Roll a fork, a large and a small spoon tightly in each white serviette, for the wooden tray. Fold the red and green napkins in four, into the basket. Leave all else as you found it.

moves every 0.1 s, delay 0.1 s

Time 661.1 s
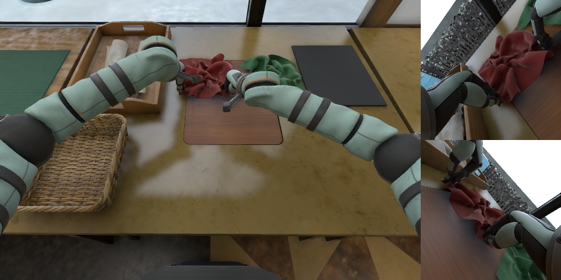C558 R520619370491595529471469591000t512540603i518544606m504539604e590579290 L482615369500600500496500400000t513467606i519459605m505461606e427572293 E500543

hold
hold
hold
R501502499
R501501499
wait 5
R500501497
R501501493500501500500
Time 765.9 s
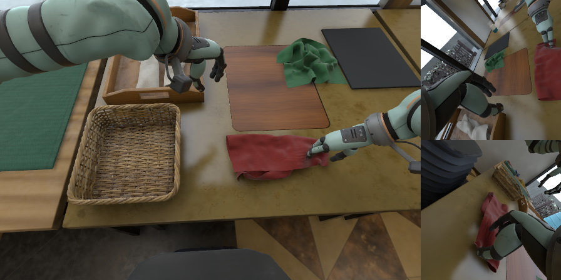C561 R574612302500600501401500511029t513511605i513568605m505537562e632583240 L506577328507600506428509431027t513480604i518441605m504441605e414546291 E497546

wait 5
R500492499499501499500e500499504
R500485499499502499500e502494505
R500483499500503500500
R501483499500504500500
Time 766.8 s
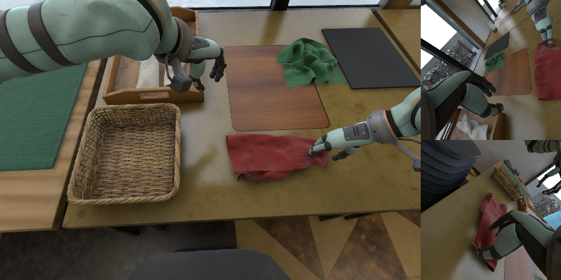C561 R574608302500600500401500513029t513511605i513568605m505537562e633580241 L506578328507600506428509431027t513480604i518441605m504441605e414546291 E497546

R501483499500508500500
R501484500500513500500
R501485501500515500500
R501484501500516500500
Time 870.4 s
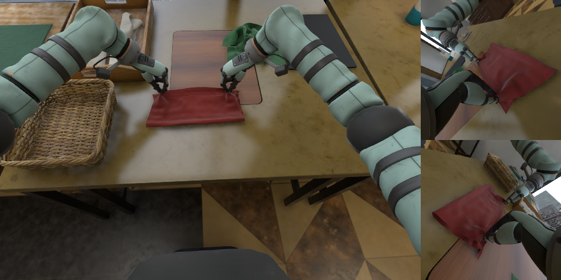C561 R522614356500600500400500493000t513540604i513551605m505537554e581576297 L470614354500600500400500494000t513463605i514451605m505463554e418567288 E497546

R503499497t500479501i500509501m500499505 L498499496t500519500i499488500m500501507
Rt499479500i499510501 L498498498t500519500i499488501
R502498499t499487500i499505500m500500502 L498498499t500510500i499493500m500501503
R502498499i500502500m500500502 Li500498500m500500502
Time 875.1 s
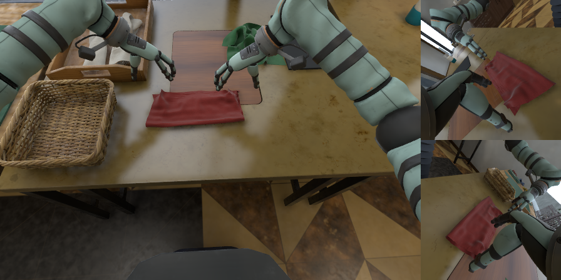C561 R524600346500600500400500494081t513490603i518589604m503589605e592573295 L469600353500600499400500494081t512510603i518415605m503410605e414560288 E497546

R485501485t500515501i500486501m500488500 L516501499t500485501i500509500m500512500
R481501482500501500500t500513500i500488500m500488500 L519502499500501500500t500488500i500507499m500512500
R481502481t500512500i500488500m500488500 L520502499500501499500t500488500i500508499m500512500
R481502481500501501500t500513500i500488500m500488500 L520502498500501499500t500487500i500509500m500512500
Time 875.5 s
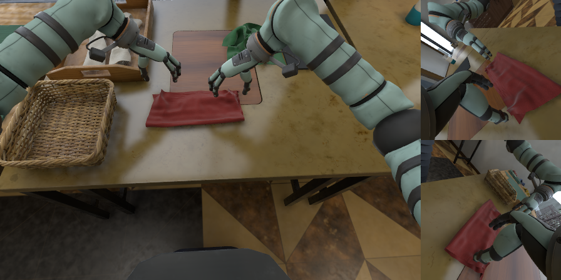C561 R518601340500600500400500495056t513506604i517573605m503577605e591575294 L476601353500600500400500495058t513494605i518425606m503424605e419561290 E497546

R481503482500502501500t500508500i500489500m500488500 L519503498501501500500t500493500i500511500m500512500
R482504487t500505500i500495500m500490500 L518504499501501500500t500495500i500511500m500510500
R483506493t500503500i500497500m500495500 L518506498t500497500i500505500m500505500e514501504
R484508496t500501500i500498500m500500499 L517507498t500497500i500504500m500503500
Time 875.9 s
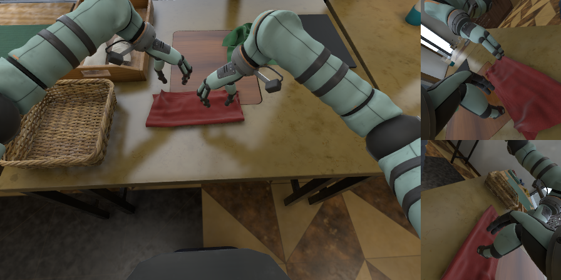C561 R510603334500600500400500496034t513516605i517562605m504563605e588578294 L484604353501600500400501497035t513485605i518437606m503437605e424562292 E497546

R484508496t500505499i500494499m500499499 L516507498i500503500
R484508496t499500500i500499500m500499500 L516507498t501494499i500506499m500503499
R483507496t500505499i500497499m500497500 L517507498t500499500i500500499m500501500
R484507496t500499500i500502500m500499500 L516508498i500498500
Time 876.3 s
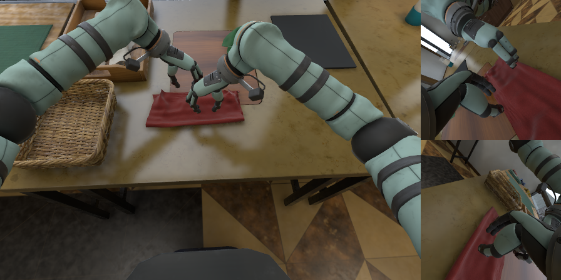C561 R502608332500600500400500496029t513518604i517559605m504562605e582581294 L491608353501600500400501497027t513481604i518442605m503440605e429564293 E497546

R485507496500500500500m500499500 L515507498
R491504497 L510503498
R497500498
hold
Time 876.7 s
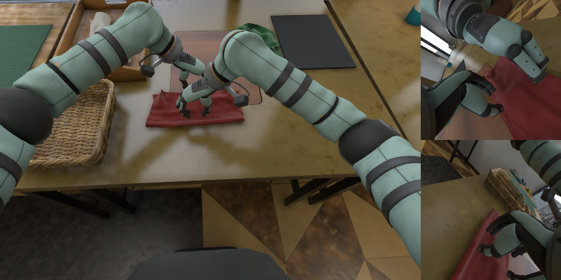C561 R497611331500600500400500496030t513518604i517560605m504561605e579582294 L497610353501600500400501497030t513482605i518439605m503440605e433565294 E497546

hold
R500502499 L499502499
R501505499 L499505499
R501506499 L500506498
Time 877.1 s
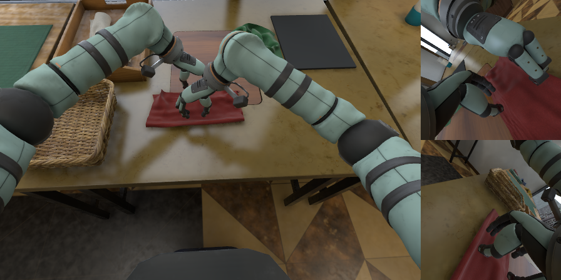C561 R497612331500600500400500496030t513518604i517560605m504561605e579583294 L496612353501600500400501497030t513482605i518439605m503440605e433566294 E497546

R500506499 L500505498500499500500
R500506499 L500505499
R500505499 L500505499
R500504499 L499504499
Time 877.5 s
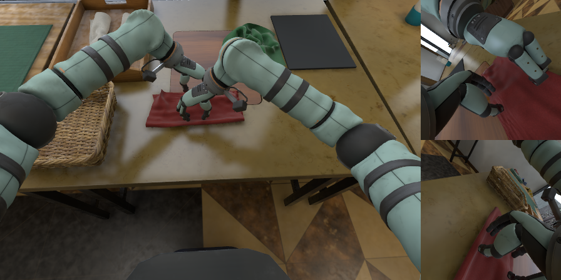C561 R497615331500600500400500496030t513518604i517560605m504561605e579584293 L497615353501600500400501496030t513482605i518439605m503440605e434567293 E497546

R500504499 L499503498
L500502498
hold
hold
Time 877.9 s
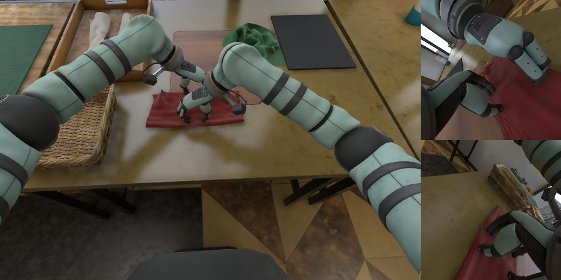C561 R497617331500600500400500496030t513518604i517560605m504561605e578585293 L496617353501600500400501496030t513482605i518439605m503440605e434568293 E497546

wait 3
R501500499 L500499499
R501501499 L500500499
R500501499 L500501498
R500501499 L500502498
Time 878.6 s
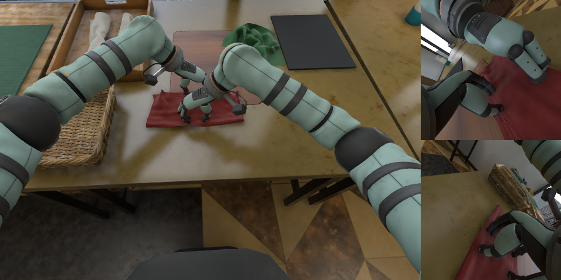C561 R497617331500600500400500496030t513518604i517560605m504561605e578585293 L496617353501600500400501496030t513482605i518439605m503440605e434569293 E497546

hold
Rt500500501
hold
Ri501501501 Li500501500m500499500
Lt501501500
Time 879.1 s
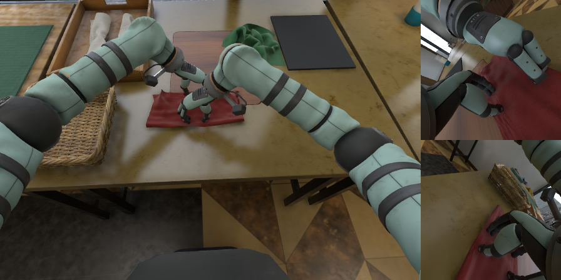C561 R497617332500600500400500496030t512518605i518560606m504560605e578585293 L496617353501600500400501496030t512482604i518439605m503439605e434569293 E497546

Rt500503500i500499500m500498500 Lt501498500i500503500m500502500
Rt500506500i500494500m500496501 Lt501495500i500505500m500505500
Li500506500
Rt500506500i500494500m500495500 Lt500495500i500506500m500505500
Rt500506500i500494500m500494500 Lt500495500i500506500m500505500
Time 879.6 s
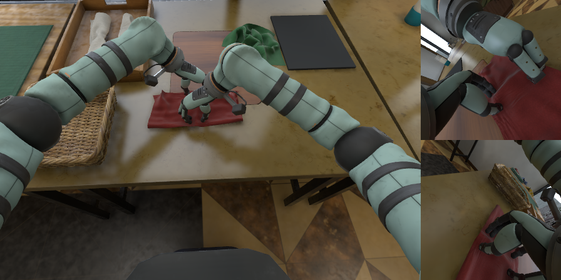C561 R497617332500600500400500496020t512523605i518555606m504556606e578585293 L496617353501600500400501496021t513478605i518445606m503444605e434569294 E497546

Rt500506500i500494500m500494500 Li500506500m500505500
R500501499t500506500i500494500m500495500 Lt500495500i500506500m500505500
Rt501506500i500493500m500494500 Lt500495500i500506500m500505500
Rt501506500i500493500m500494500 L499502499t500495500i500507500m500505500
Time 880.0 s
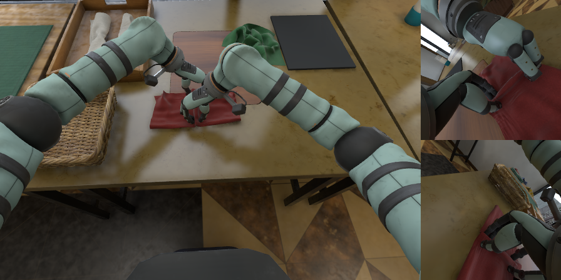C561 R497617332500600500400500496008t512528605i518548606m504549606e578585293 L496617353501600500400501496011t512474605i518451606m503450605e434569293 E497546

R500501500t501507499i500493499m500494499 Lt500495500i500507500m500505500
Rt500507499i500492498m500494499 L499502499t500494500i500508499m500505500
Rt500504499m500494500 Lt500494500i500508498m500505500
Rt500503499 Lm500505500
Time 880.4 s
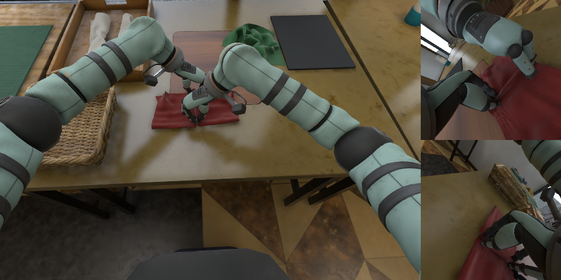C561 R497617332500600500400500496001t513530606i519543606m503544606e578585293 L496617354501600500400501496002t513470605i518457606m503455606e434569294 E497546

Rm500494499 L500501499t500498499m500506499
Rt501511497i499495498m500498498 Lt500493498m500502499
Rt501516495i498492497m500497497 L499502499t501487496i499507498m501503498
Rt502520493i498489495m501496497 Lt501481494i498509496m501504497
Lt502480493i498511495m501506497
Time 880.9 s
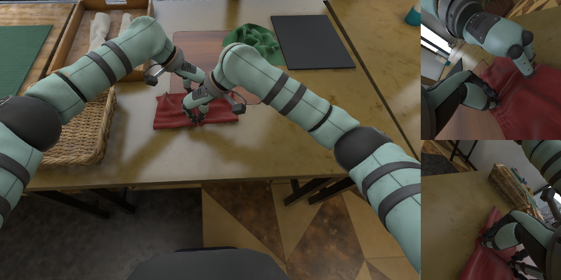C561 R497617332500600500400500496000t512531605i518541605m503543605e578585293 L496617353501600500400501496000t513470605i518458605m504457606e434569293 E497546

Lm500506497
hold
R500502498i496491496
hold
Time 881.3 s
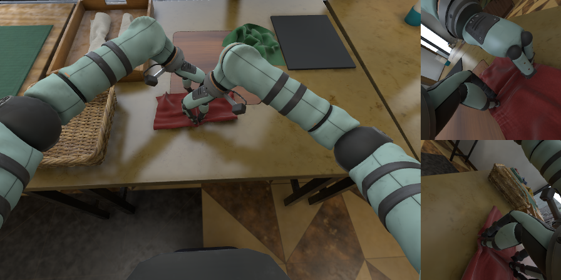C561 R497617332500600500400500496000t513531605i520540605m504543606e578585293 L496617353501600500400501496000t511470605i514458605m503457606e434569293 E497546

hold
R500502499
hold
R500503499
Ri499489495
hold
L499503500
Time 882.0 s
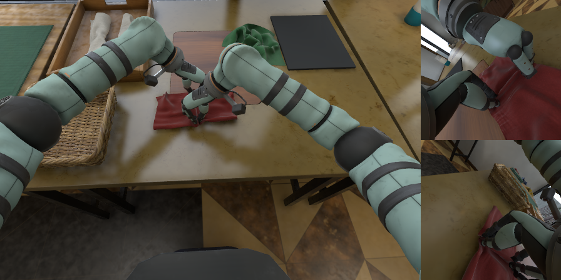C561 R497617332500600500400500496000t513530605i522539605m504543606e578585293 L496617353501600500400501496000t511470605i514458605m503457606e434569294 E497546

Ri495492496
L500502499
R500502499
L499502500
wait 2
R500498499 L500497500
R500493499 L500493500
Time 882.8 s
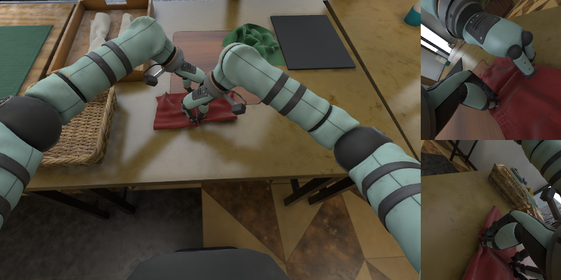C561 R497617332500600500400500496000t512531605i521540605m504543606e578585293 L496617353501600500400501496000t511470605i514458605m503457606e434569294 E497546

R500489499 L500489499500501499500
R500487498 L499486498
R500487497 L499486498500500500500
R500488498 L500488499
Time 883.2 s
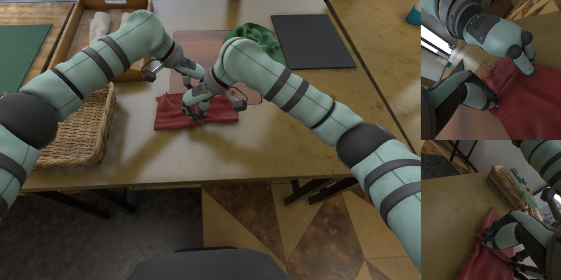C561 R497613332500600500400500496000t512531605i521540605m504543606e579583294 L496613353502600500400502496000t511470605i514458605m503457605e433566293 E497546

R500488499 L500488499
R500488499 L500488499
R500488498 L500488499
R500489498 L500488499
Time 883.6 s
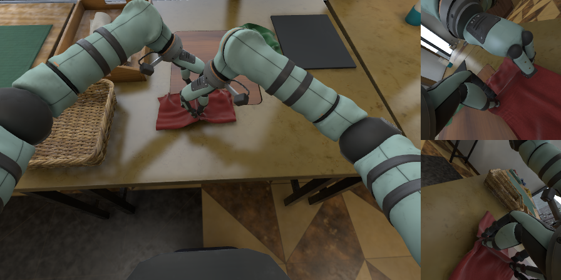C561 R497608331500600500400500496000t512531605i521540605m504543606e579580295 L497608353501600500400501496000t511470605i514458605m503457605e432564294 E497546

R501493499 L500492499
R501497499
hold
hold
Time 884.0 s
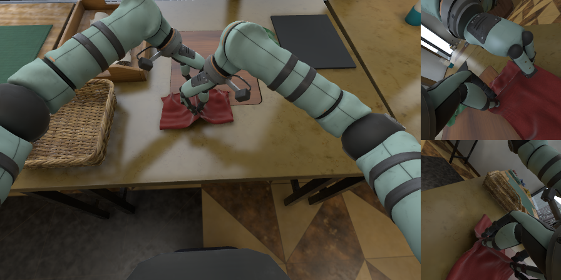C561 R497606332500600500400500496000t512531605i521540605m504543606e579579296 L497606353501600500400501496000t511470605i514458605m503458605e432563294 E497546

R500489498 L499490498
R500480497500499500500 L499481498
R500478496 L500477497500499500500
R500478496500499500500 L500477497
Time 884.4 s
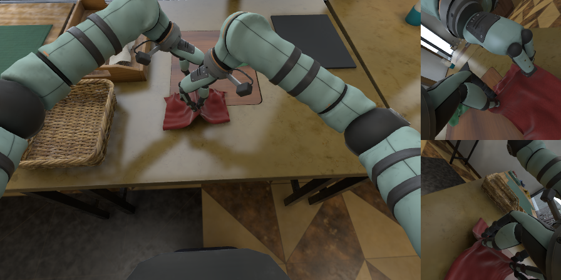C561 R497600331500600500400500495000t512531605i521540605m504543606e580575298 L496600353501600500400501496000t511470605i514458605m503458605e431561295 E497546

R500478497 L499477498500499501500
R500478497500499499500 L499478498
R500478497 L500478497500499500500
R500477497 L500477497500499500500
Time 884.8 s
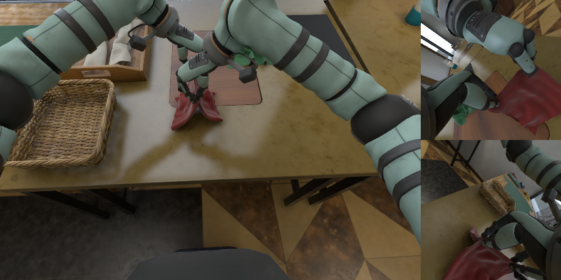C561 R497591330501600500400501494000t512531605i521540605m504543606e580569300 L496591352501600500400501495000t512470605i514458605m503458605e429556295 E497546

R500476494 L499476495
R501476491 L500475492
R500475490 L500475491
R500475491 L499475491
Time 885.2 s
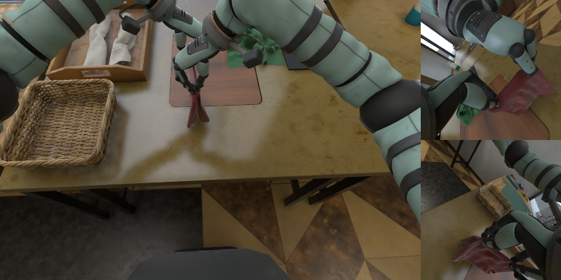C561 R497580328501600500400501494000t512531605i521540605m504543606e581563302 L496581349500600500400500494000t512470605i514458605m503458605e427551295 E497546

R500475491e499489503 L500474491
R500475491 L500474491
R500475490 L500475491
R500475490 L500475491e499484500
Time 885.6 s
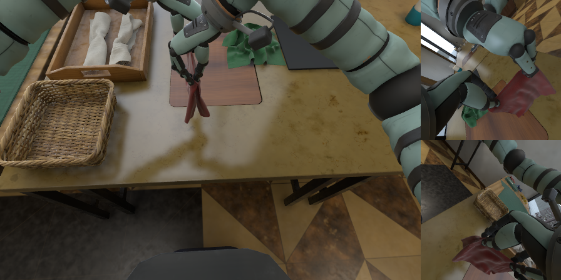C561 R498570324501600500400501494000t512531605i521540605m504543606e581556303 L496570346500600500400500494000t512470605i514458605m503458605e425545295 E497546

R500475491 L500474491
R500477491 L499476492
R500485494 L499485495
L500494498
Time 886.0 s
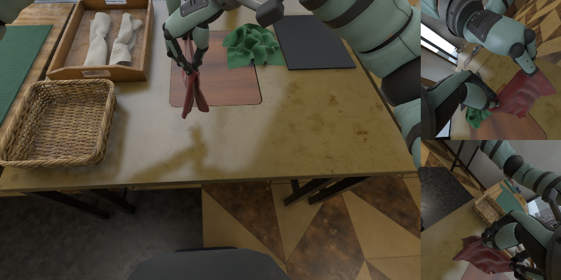C561 R497561321501600500400501494000t512531605i521540605m504543606e581550304 L496561343500600500400500494000t512469605i514458605m503458605e424539295 E497546

hold
hold
hold
hold
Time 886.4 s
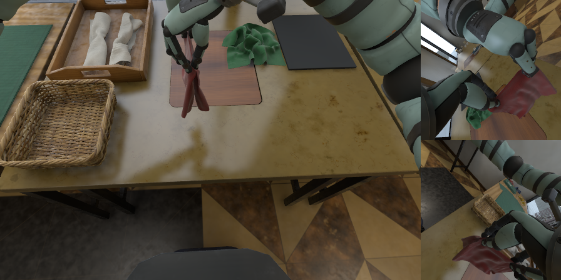C561 R497561321501600500400501494000t512531605i521540605m504543606e581550304 L496561343500600500400500494000t512469605i514458605m503458605e424539295 E497546

hold
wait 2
B500506500
B500517500
B500529500
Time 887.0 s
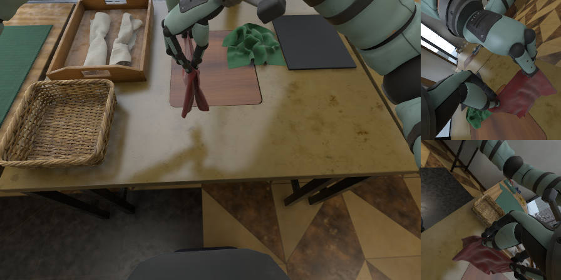C561 R497561321500600500400500494000t512531605i521540605m504543606e578550304 L496561343500600500400500494000t512469605i514458605m503458605e421539294 E497546

B499540500
B499550499
B500557499
B500561500
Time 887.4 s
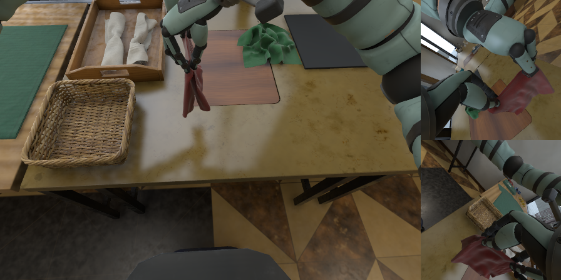C561 R497561321501600500400501494000t512531605i521540605m504543606e577550304 L496561343500600500400500494000t512469605i514458605m503458605e420539294 E497546

B499563500
B499563500
B500561500
B500556500
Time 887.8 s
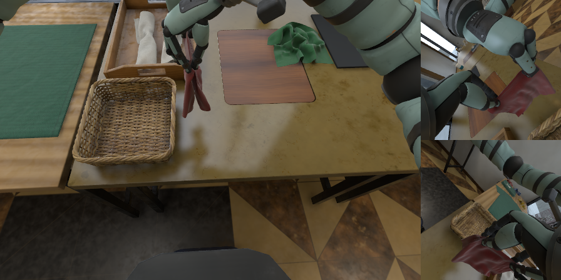C561 R498561321501600500400501494000t512531605i521540605m504543606e578550304 L496561343500600500400500494000t512469605i514458605m503458605e421539295 E497546

B499550499
B499541499
B500530500
B500518500
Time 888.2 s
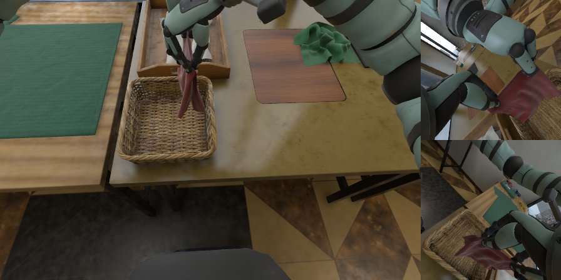C561 R498561321501600500400501494000t512531605i521540605m504543606e582550304 L497561343501600500400501494000t512469605i514458605m503458605e424539295 E497546

hold
hold
hold
hold
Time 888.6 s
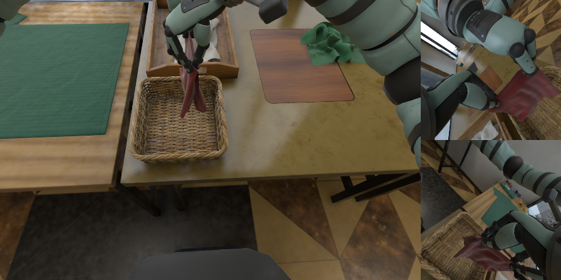C561 R498561321500600500400500494000t512531605i521540605m504543606e581550304 L497561343500600500400500494000t512469605i514458605m503458605e424539295 E497546

hold
hold
hold
hold
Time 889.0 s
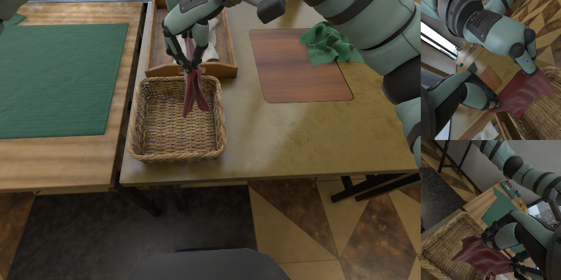C561 R498561321501600500400501494000t512531605i521540605m504543606e581550304 L496561343501600500400501494000t512469605i514458605m503458605e424539295 E497546

hold
hold
hold
R500499499
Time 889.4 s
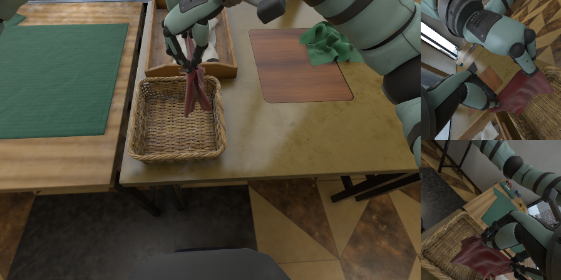C561 R497561321501600500400501494000t512531605i521540605m504543606e581550304 L496561343500600500400500494000t512469605i514458605m503458605e424539295 E497546

hold
hold
hold
hold
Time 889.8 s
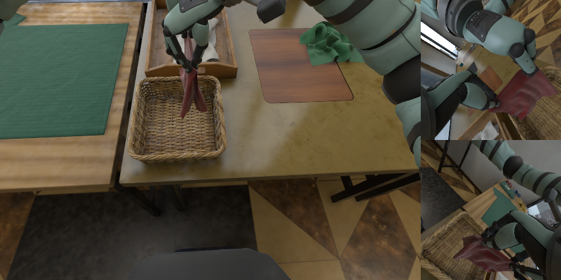C561 R497561321501600500400501494000t512531605i521540605m504543606e581550304 L496561343500600500400500494000t512470605i514458605m503458605e424539295 E497546

hold
hold
hold
hold
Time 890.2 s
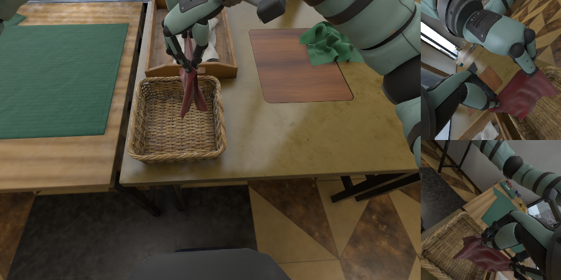C561 R497561321501600500400501494000t512531605i521540605m504543606e581550304 L496561343500600500400500494000t512470605i514458605m503458605e424539295 E497546

hold
hold
hold
hold
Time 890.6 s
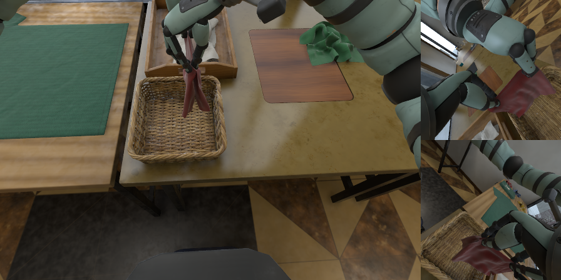C561 R497561321501600500400501494000t512531605i521540605m504543606e581550304 L496561343500600500400500494000t512470605i514458605m503458605e424539295 E497546

hold
hold
hold
hold
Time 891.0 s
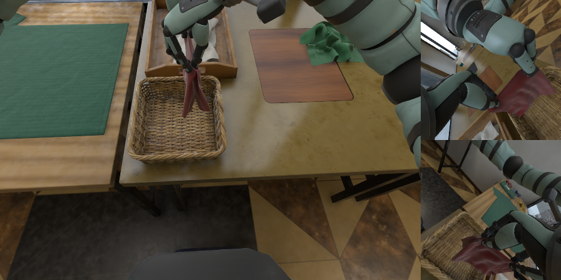C561 R497561321501600500400501494000t512531605i521540605m504543606e581550304 L496561343500600500400500494000t512470605i514458605m503458605e424539295 E497546

hold
hold
R501506496500500498500 L501506496500500498500
R502513494500500496500 L502513493500500496500
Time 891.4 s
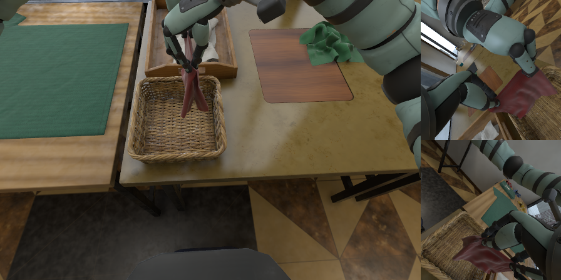C561 R497561321501600500400501494000t512531605i521540605m504543606e581550304 L496562343501600500400501494000t512470605i514458605m503458605e423540294 E497546

R503517493500500496500 L502516493500500496500
R503517493501500496500 L502516493500500496500
R503515493501500496500 L502516493501499495500
R503515493500500495500 L502516493501499495500
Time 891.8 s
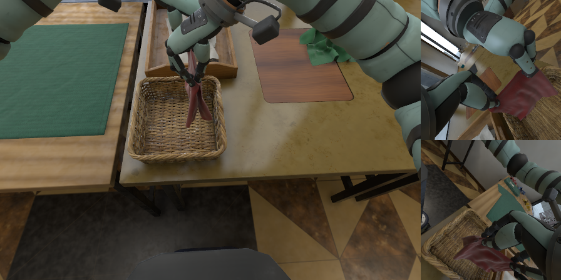C561 R499569319507600501400507494000t512531605i521540605m504543606e582553303 L498569340507600500400507494000t512470605i514458605m503458605e419547293 E497546

R502516492500499495500 L502516493500500496500
R503515493500499496500 L503515494500500496500
R506512496500500495500 L506512496500500494500
R509508498500500493500 L509509498500500493500
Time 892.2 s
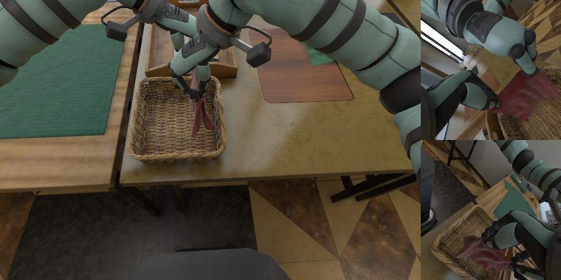C561 R501576316514599501401514493000t512531605i521540605m504543606e583554303 L499576338514599501401514493000t512470605i514458605m503458605e417555291 E497546

R510507498501500492500 L510508499501500492500
R510507498501500492500 L510507499501500492500
R510507498500500492500 L510507499500500492500
R509507499500500493500 L508507499500500493500
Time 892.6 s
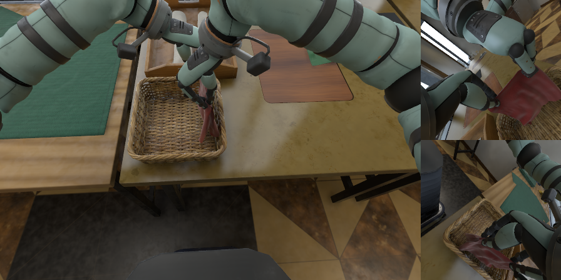C561 R505580316526597502404526493000t512531605i521540605m504543606e584552303 L504580338526597502404526493000t512470605i514458605m503458605e418562290 E497546

R500506498500500496500 L499507499501500496500
R490507498 L490507498
R485507498 L485507498
R484507497 L484507498
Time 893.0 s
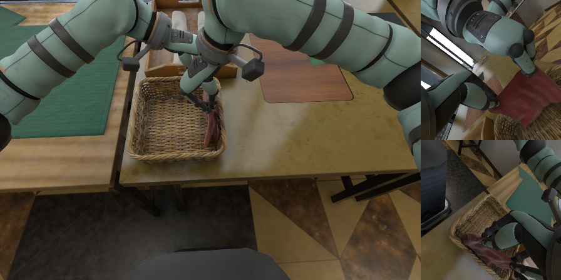C561 R504584316531595502405531493000t512531605i521540605m504543606e580553304 L502584338531595502405531494000t512470605i514458605m503458605e416566288 E497546

R485507497e485510501 L485507498
R485507497e485511501 L486507498
R487507498 L487507499500500501500
R488507498500500502500 L488508499500500502500
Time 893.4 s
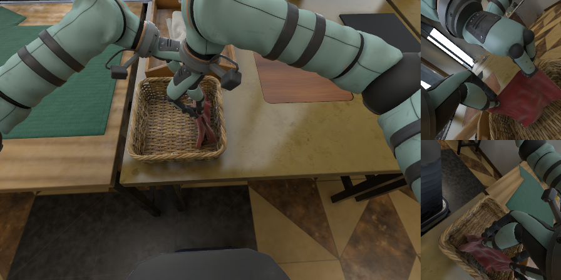C561 R498588316531595502405531493000t512531605i521540605m504543606e574556305 L496588337531595502405531493000t512470605i514458605m503458605e412568285 E497546

R489507498500500503500 L489507499500500503500
R490507498500501503500 L490506498
R494503498 L494503498
R498500498501500501500 L498500499500500501500
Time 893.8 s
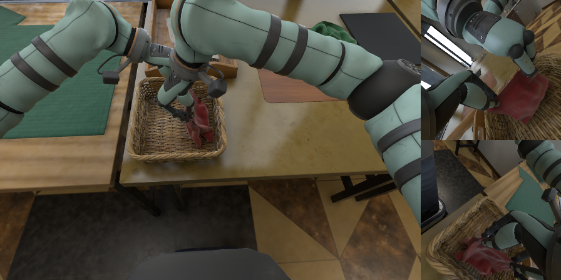C561 R493591315528596501404528494000t512531605i521540605m504543606e572559304 L492591337528596502404528493000t512470605i514458605m503458605e410569283 E497546

hold
hold
R500498499
hold
